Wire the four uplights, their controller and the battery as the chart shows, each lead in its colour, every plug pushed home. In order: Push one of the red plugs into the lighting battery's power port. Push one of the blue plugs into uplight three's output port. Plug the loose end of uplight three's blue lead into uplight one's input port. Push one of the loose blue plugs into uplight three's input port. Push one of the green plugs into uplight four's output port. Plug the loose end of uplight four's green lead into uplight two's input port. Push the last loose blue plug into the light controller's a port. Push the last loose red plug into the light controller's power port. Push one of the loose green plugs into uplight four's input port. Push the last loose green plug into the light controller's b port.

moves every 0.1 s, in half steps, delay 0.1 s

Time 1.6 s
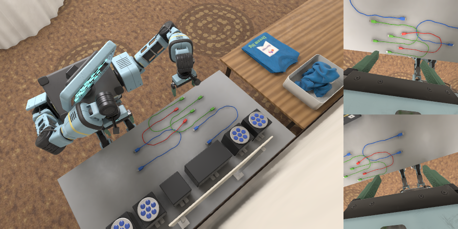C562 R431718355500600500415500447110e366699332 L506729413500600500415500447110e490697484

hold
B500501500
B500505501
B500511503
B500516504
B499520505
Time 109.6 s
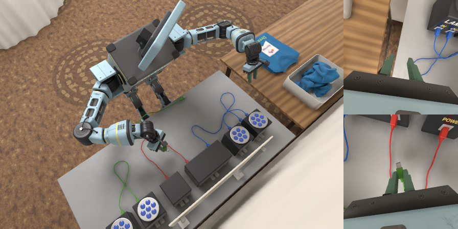C562 R475785348533593485456501410015e380735355 L616767455520594473421499439036e578739537

R440506420498524499500e451500513
R441508422498524499500e460500512
R441510422500522500500e469504510
R442512420500522500500
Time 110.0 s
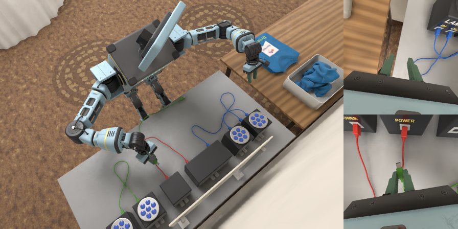C562 R462786330530593479441500419015e370736357 L616768455520594473421499439036e578739537

R444518419497524500500
R449520418497524500500
R460524422500524500500
R473524428500522500500
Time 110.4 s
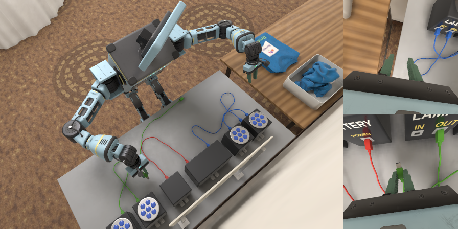C562 R450790312526593474428500431015e366738359 L616767455520594473421499439036e578739537

R494520444497514500500
R508512464e524498491
R509504481
R502498494500500500500
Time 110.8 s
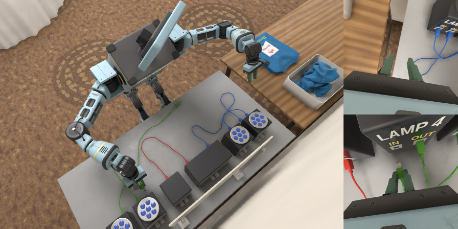C562 R447794300523593471421500439015e370740357 L616767455520594473421500439036e578739537

R502500501
hold
R501500498
R508500488
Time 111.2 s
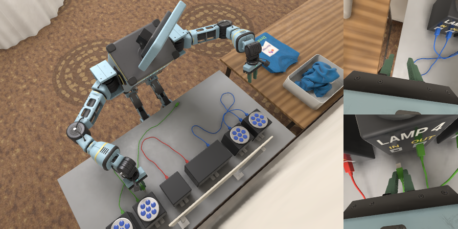C562 R448794299523593471421500439015e371739357 L616767455520594473421500439036e578739537

R515498476500502500500
R518498476
R516500479
R510502485
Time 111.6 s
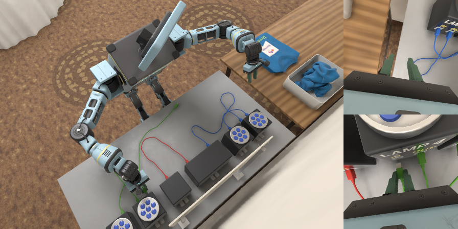C562 R451794294522593471420500440015e375739356 L616767455520594473421500439036e578739537

R505502491
R504502493
R505502494
R507502492
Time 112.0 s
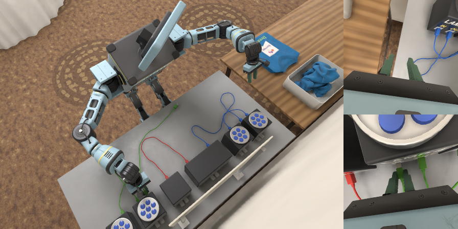C562 R452794292522593471420500440015e378740355 L616767455520594473421500439036e578739537

R508500488
R514500481
R518500476
R516500479
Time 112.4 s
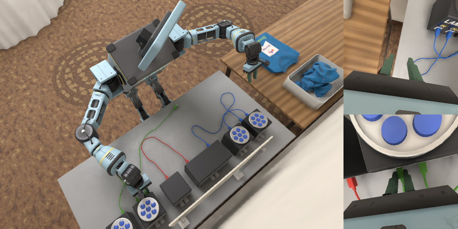C562 R454794290522593471420500440015e382740354 L616767455520594473421500439036e578739537

hold
hold
hold
R505502494
R499502502
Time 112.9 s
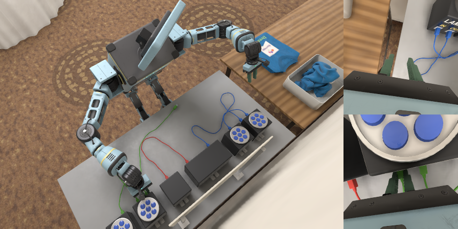C562 R454794290521594473420500440015e384740354 L616767455520594473421499439036e578739537

R500502503
R500500503
hold
hold
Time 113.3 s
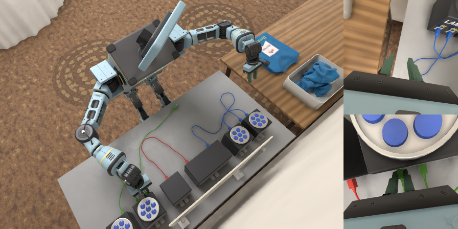C562 R454794290522593470420500440015e381740354 L616767455520594473421500439036e578739537

R500500503500498500521
hold
hold
hold
hold
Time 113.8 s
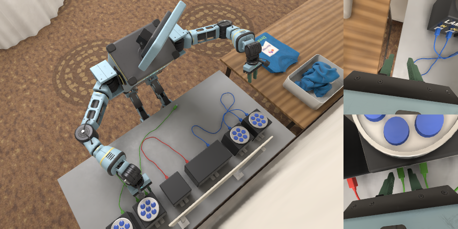C562 R454794290522593470420500440036e381740354 L616767455520594473421499439036e578739537

hold
R499490502
R496470507
R496452529501494498500e478476504
R501446554501480498500e462476509
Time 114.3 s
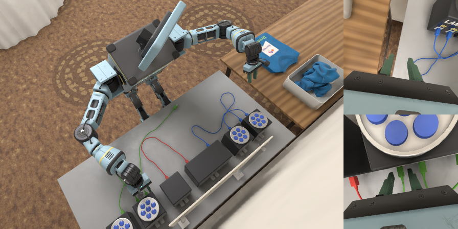C562 R453791291522593471420500440036e380739355 L616767455520594473421500439036e578739537

R505452576502470501500e457484513
R513464588502464501500e463486512
R519476597500462500500
R523484598500462500500
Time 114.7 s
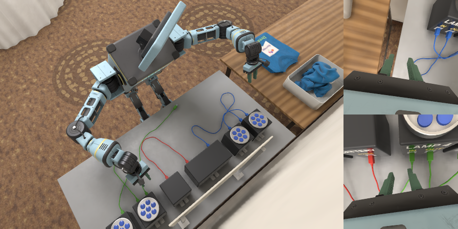C562 R455781306528593476434500425036e372735357 L616767455520594473421499439036e578739537

R525490599502462501500
R528490599502462501500
R528494599503462500500
R529496600503460500500e504494498
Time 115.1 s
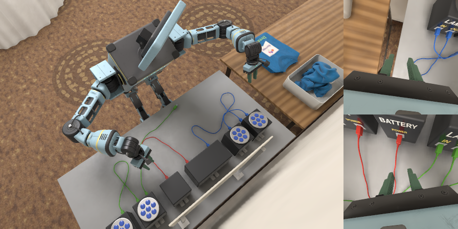C562 R460778328533593484458499409036e368735358 L616767455520594473421499439036e578739537

R529498600502462501500e511492496
R530496599500462500500e515494495
R530498599500462500500
R532500597502462501500
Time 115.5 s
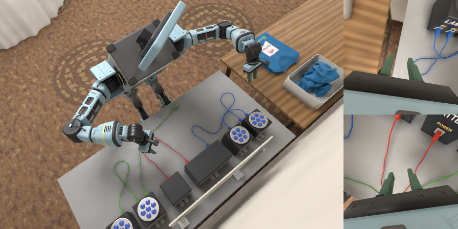C562 R466777350536593495487499401036e370734358 L616767455520594473421499439036e578739537

R532502597502462501500
R532504597503462500500
R530506596501462498500e546494490
R530506596500462500500
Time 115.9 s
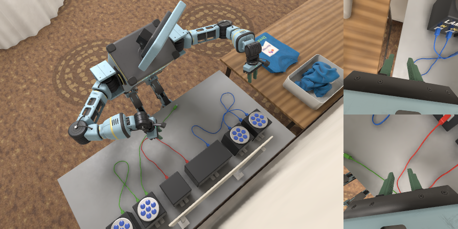C562 R473778372535594505516500401036e378734355 L616767455520594473421500439036e578739537

R532506597500464500500
R532508597502464501500
R532510597502462501500
R532512594500462500500e582498500
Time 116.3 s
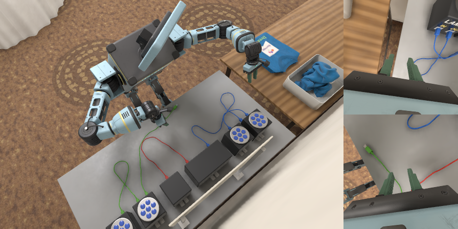C562 R480779393532594515543500410036e392733353 L616767455520594473421500439036e578739537

R532514594500462500500e584496505
R533518593500462500500e591502511
R533524590500462500500
R528530583500464500500
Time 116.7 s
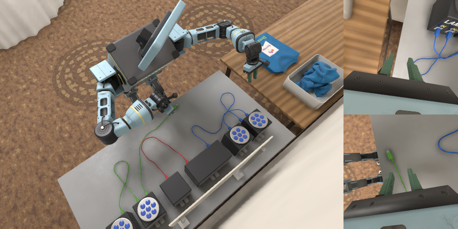C562 R487783415525594523568500426036e412733354 L616767455520594473421500439036e578739537

R522530562501470498500
R512532537501480498500
R505524518500490500500
R503510505
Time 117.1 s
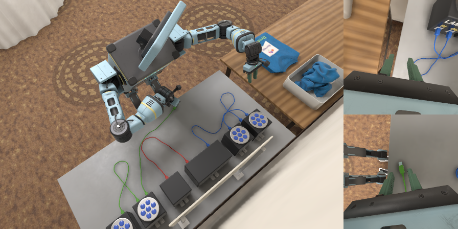C562 R492790429520594528582500443036e427737358 L616767455520594473421500439036e578739537

hold
hold
R500518497500502500500
R500536497500504500500
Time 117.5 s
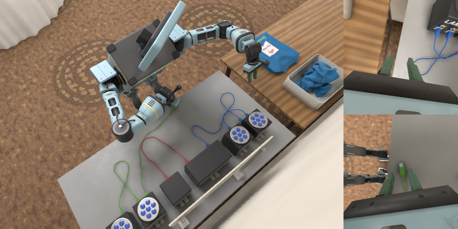C562 R492791429519594528583500444036e428738359 L616767455520594473421499439036e578739537

R500546497500504500500
R498548499500504500500e500520500
R500538500
R500526500
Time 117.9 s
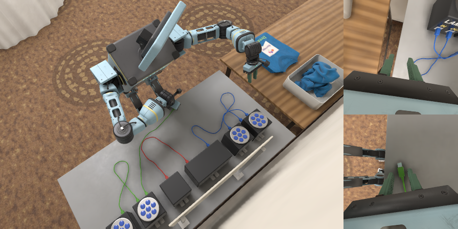C562 R492800429520594528581500442036e427743358 L616767455520594473421500439036e578739537

R500514500
hold
hold
hold
R500498500500500500464
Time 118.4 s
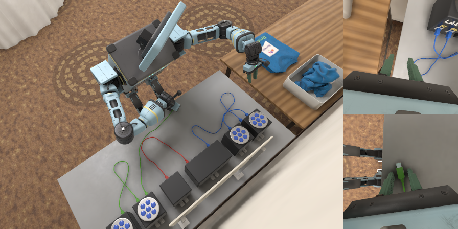C562 R492804429520594528581500442036e428745359 L616767455520594473421499439036e578739537

hold
R500500500
hold
hold
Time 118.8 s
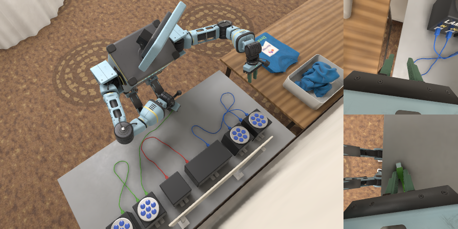C562 R493804429520594528581500442015e428745359 L616767455520594473421499439036e578739537

hold
R501490498500504500500
R501474496500508500500
R505458486500518500500
R508450473500534500500
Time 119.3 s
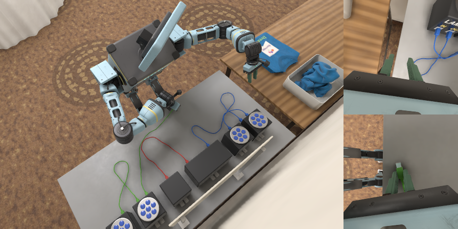C562 R493800428521594527578500438015e427744358 L616767455520594473421499439036e578739537

R513450458500544500500
R516456445500546500500
R520464438501546498500e470472492
R521472433501548498500
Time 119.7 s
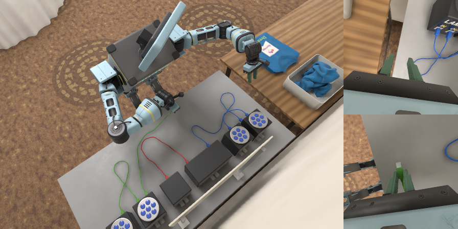C562 R496789418529594519554500416015e423737357 L616767455520594473421499439036e578739537

R521480431500548500500
R522486429500548500500
R524488428500546500500
R524492428498546499500e493488499
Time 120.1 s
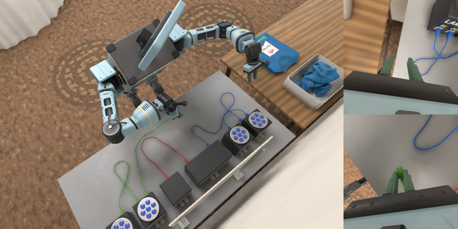C562 R501785402534594508520501402015e418734356 L616767455520594473421500439036e578738537

R522498426498548499500e497490500
R524502428500548500500e500494500
R524504428500546500500
R522508429497546500500
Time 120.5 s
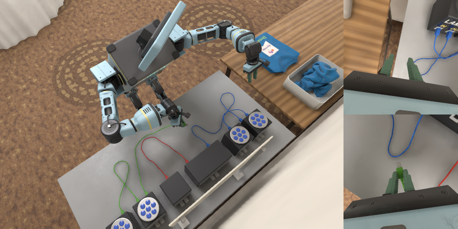C562 R506785386535594495484501401015e417732355 L616767455520594473421500439036e578739537

R524512430497548500500
R525514429500548500500
R524518430500546500500
R524522433498546499500e527504508
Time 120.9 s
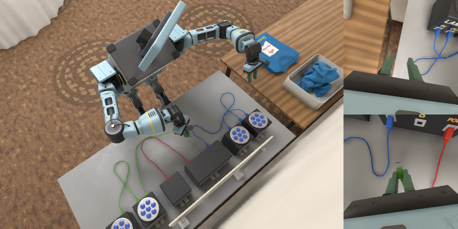C562 R511787370531594483450501414015e420733356 L616767455520594473421500439036e578739537

R526524437498548499500
R526522446498546499500
R524522457498536499500
R522514466498518499500
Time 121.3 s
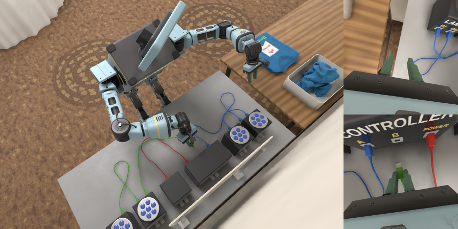C562 R517793357523593473423501436015e427735358 L616767455520594473421500439036e578739537

R514508478
R505502491
hold
hold
R510498485
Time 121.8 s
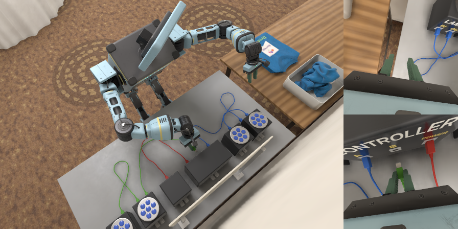C562 R519794353522593471420501440015e431737360 L616767455520594473421500439036e578739537

R519496472
R520498475
R516500482
R510502485499500502500
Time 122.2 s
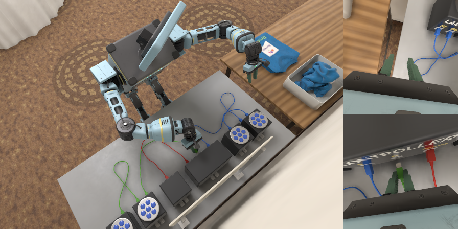C562 R522794349522593472420501440015e433738361 L616767455520594473421500439036e578739537

R508502491
R505504494
R504504493e499496502
R505502491
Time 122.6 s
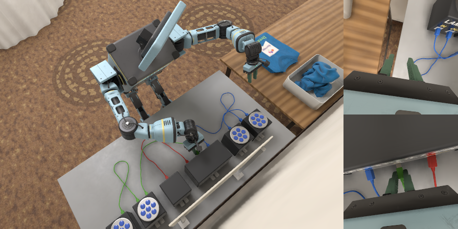C562 R524794347521593471420500440015e435738362 L616767455520594473421500439036e578739537

R509502487
R516502479500500500500
R517502475
R514502478
